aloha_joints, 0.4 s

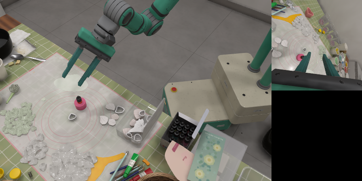R joints 18 28 -59 124 10 -90 147, 612 329 173, 64 38 -67, 76 -20 62, 50. Camera 464 887 794, -8 -61 -79, -99 12 0
[0.308, 0.484, -1.034, 2.162, 0.177, -1.579, 2.560, 0.39]

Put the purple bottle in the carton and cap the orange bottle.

done
